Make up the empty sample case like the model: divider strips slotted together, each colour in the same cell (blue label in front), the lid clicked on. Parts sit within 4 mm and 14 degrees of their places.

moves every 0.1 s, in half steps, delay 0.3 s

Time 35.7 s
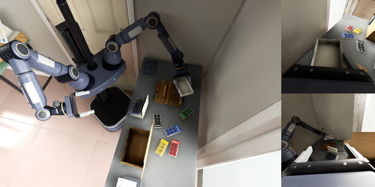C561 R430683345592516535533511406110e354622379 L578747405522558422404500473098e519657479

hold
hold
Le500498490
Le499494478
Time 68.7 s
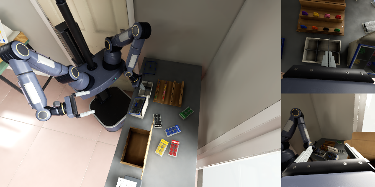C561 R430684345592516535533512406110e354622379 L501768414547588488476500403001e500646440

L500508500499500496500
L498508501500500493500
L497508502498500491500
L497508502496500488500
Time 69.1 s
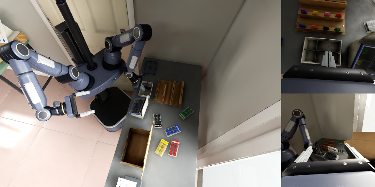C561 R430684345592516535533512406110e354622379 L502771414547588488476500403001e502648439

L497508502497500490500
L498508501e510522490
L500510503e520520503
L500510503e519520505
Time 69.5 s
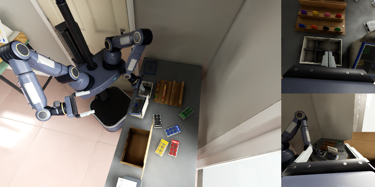C561 R430684345592516535533512406110e354622379 L501773414553584487476500403001e502653433

L500510503e519518505
L498508501e516518505
L498506501e515516506
L500504503e516514508
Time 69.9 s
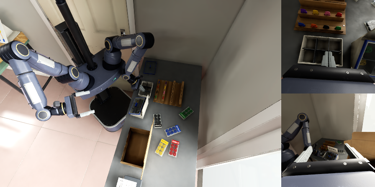C561 R430684345592516535533512406110e354622379 L501775414554583486476500403001e505658432

L500502503e513510507
hold
hold
hold
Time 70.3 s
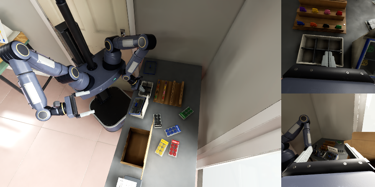C561 R430684345592516535533511406110e354622379 L501777414554583487476500403001e508661434

L500502500500500500513
hold
hold
L500500503
hold
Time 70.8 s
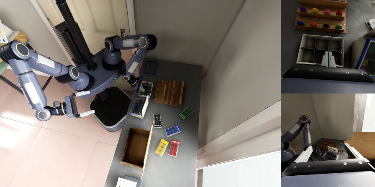C561 R430684345592516535533511406110e354622379 L501777414554583487476500403001e509662434

hold
L498488501
L500472500
L506456501500506503500
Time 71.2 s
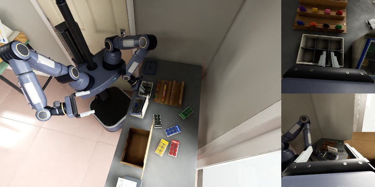C561 R430684345592516535533512406110e354622379 L501777414554583487476500403014e509662434

L518450501503516508500
L526452501506526511500
L527458499507532512500
L527466499506534511503
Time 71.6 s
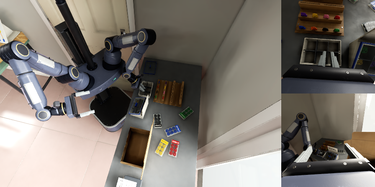C561 R430684345592516535533512406110e354622379 L502770414552584485472500404014e508656438

L526470498504536509500
L524474499503536508505
L523474497502538506500
L523478497501538504507
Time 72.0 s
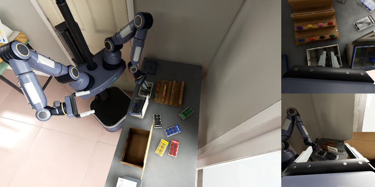C561 R430684345592516535533512406110e354622379 L508762414541589478450501413014e503641456

L523482497500536503500
L523482497498536501500
L523484497496538501500
L523488497496538501503
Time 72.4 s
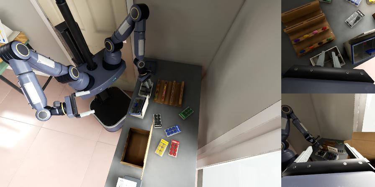C561 R430684345592516535533511406110e354622379 L514757413529590469428500431021e498634465

L526492498494536499500
L525496496492536499500
L524502499492536499500
L522506499490536497500
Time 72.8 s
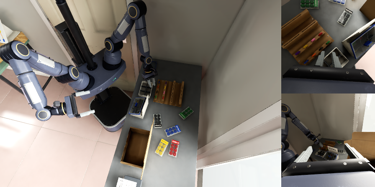C561 R430684345592516535533511406110e354622379 L519754412519590460411498454024e494631467

L519512498489534499500
L519518498487534500500
L513524497486534498500
L509526498483532498500
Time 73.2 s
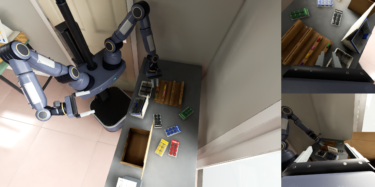C561 R430684345592516535533512406110e354622379 L524755411507586450402497481024e499635472

L508530497483532498500
L506532498483530498500
L502532499483526498500
L500524500487518500500
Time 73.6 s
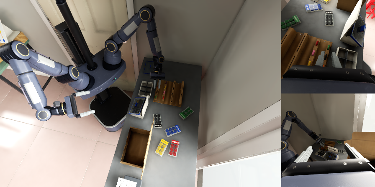C561 R430684345592516535533511406110e354622379 L527761410494580441400497507024e509644477

L500510500
hold
hold
hold
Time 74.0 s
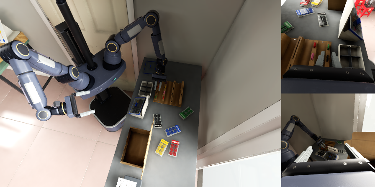C561 R430684345592516535533511406110e354622379 L528767410484574435403500523024e517655481

hold
L498498501
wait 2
L497516500500502497500
L497532500
L500536500500502500500
L500528500
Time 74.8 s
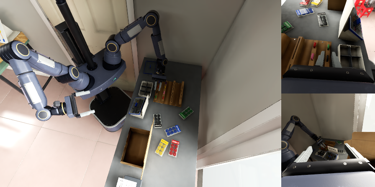C561 R430684345592516535533511406110e354622379 L528767410484574435403500523024e517655481

L497516502
hold
hold
L500498500500500500483
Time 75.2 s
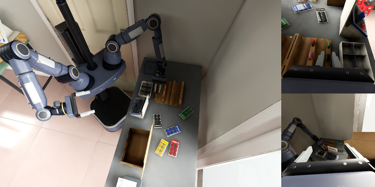C561 R430684345592516535533512406110e354622379 L528774409483574435403500525024e521661480

hold
hold
hold
hold
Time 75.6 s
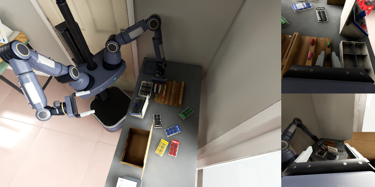C561 R430684345592516535533511406110e354622379 L528775409484574435403500525024e521662480

hold
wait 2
L496482501
L493466500501500504500
L479458496505498516500
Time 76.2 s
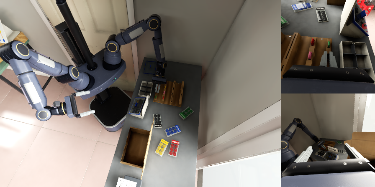C561 R430684345592516535533511406110e354622379 L528775409484574435403500525006e521662480

L466458491507496525500
L453466488507494530500
L446474486507494532500
L446486486506496531500
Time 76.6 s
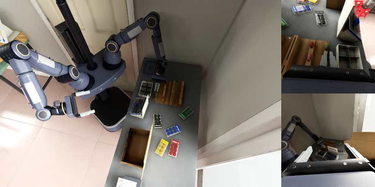C561 R430684345592516535533511406110e354622379 L525767409478574437403491523006e518656478

L447498487505496529500
L457512490504496525500
L470518493503498520500
L485514497501498512500
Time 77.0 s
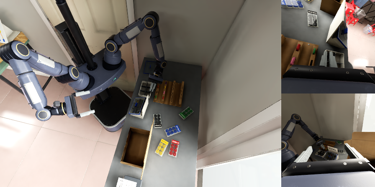C561 R430684345592516535533511406110e354622379 L514763405464571439407468518006e515652472

hold
L498498501500500500500
hold
hold
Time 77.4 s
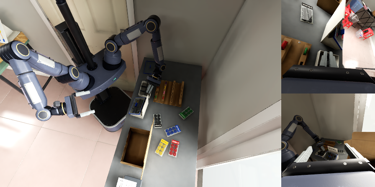C561 R430684345592516535533512406110e354622379 L509766404457567440411456515006e518656468

hold
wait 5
L497516502500498500500
L494530502
L491536502500498500500
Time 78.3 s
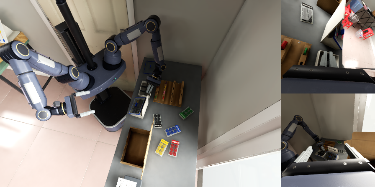C561 R430684345592516535533511406110e354622379 L509766404456567440411456516006e518656468

L491534502
L492526503
L494518502500500500504
hold
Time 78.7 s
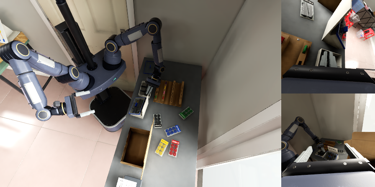C561 R430684345592516535533512406110e354622379 L507773404457567439411456514006e520660468

hold
hold
hold
hold
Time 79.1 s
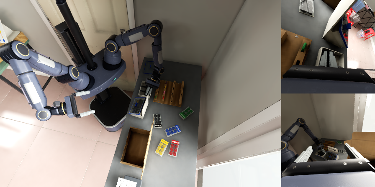C561 R430684345592516535533511406110e354622379 L507776404457567439411456514011e522664468

hold
L501496502
L503492500
L503488500
L503488500
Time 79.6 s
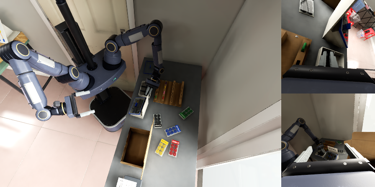C561 R430684345592516535533511406110e354622379 L507776404457567439411456514010e522664468

L504486499
L507482500
L514468505499500496500
L524458515498502491505
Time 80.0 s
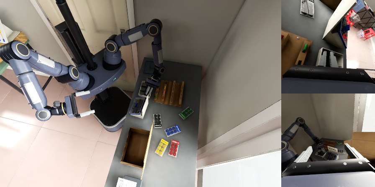C561 R430684345592516535533511406110e354622379 L508774404457567439411456514010e521662468

L538456539497504482500
L551460564495506474512
L561472579493506468500e477468563
L563486583493506468500e484482565
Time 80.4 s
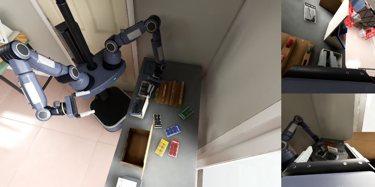C561 R430684345592516535533511406110e354622379 L512767406460569439409461516010e518657469

L563502583493506468500
L557514575494506469500
L540522552496504478500
L524522532496502485500
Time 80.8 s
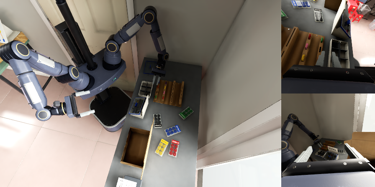C561 R430684345592516535533511406110e354622379 L526762423474573437403485521022e513649482

L511516514
hold
L498498501
hold
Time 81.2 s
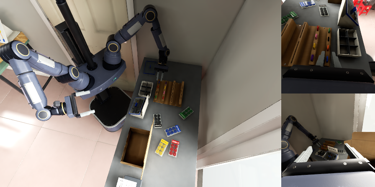C561 R430684345592516535533511406110e354622379 L534767434484574435403500524022e514652490

hold
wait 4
L498516501
L497532500
L497536500
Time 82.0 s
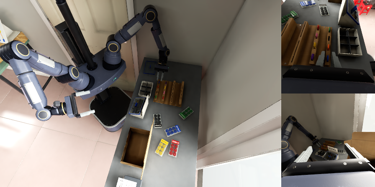C561 R430684345592516535533511406110e354622379 L534767434484574435403500524022e514653491

L498530501
L498516501
L498504501
hold
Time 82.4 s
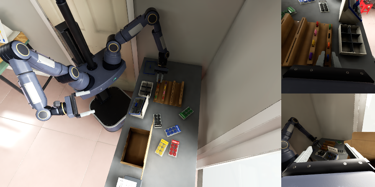C561 R430684345592516535533511406110e354622379 L534773434484574435403500524022e517657491

L498498501500502500485
hold
hold
hold
hold
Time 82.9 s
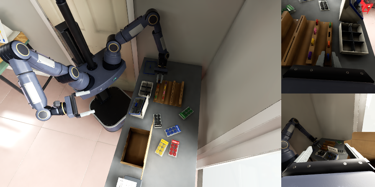C561 R430684345592516535533511406110e354622379 L534775434483574435403500525022e518659491

hold
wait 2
L496482498
L491464494501498502500
L469456479504496512500
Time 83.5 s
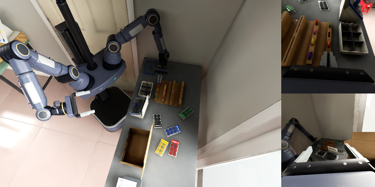C561 R430684345592516535533511406110e354622379 L534775434483574435403500525007e519659491

L442456461504496522500
L427462447504496525500
L421470442505496526500
L417482440505496526500
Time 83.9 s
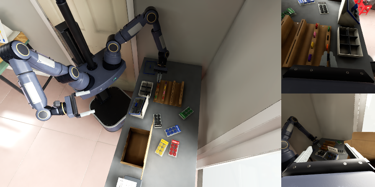C561 R430684345592516535533511406110e354622379 L531769431481575436403496523007e515654489

L417492440505496526500
L419502441505496526500
L429512446504496525500
L449518463502496519500
